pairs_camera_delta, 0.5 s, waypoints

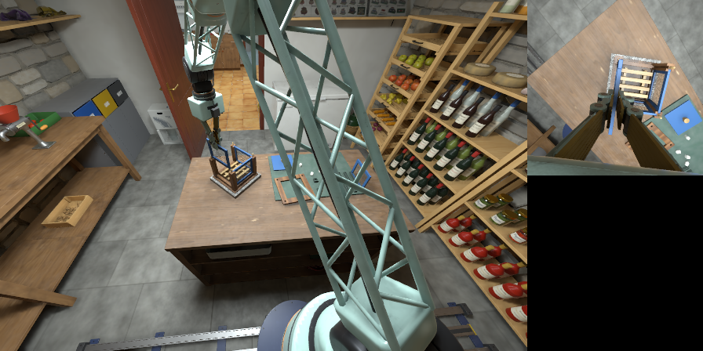R -238 -158 886, 0 68 73, 64 -56 52, 6. Base. Head -5 47. Camera 1707, 0 -69 -73

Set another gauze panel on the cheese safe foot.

position x=+0 y=+7 z=+9 grip=-6 | base forward=+0 left=+0 turn_left=+0.0 | head pan=-0.1 tilt=+0.0
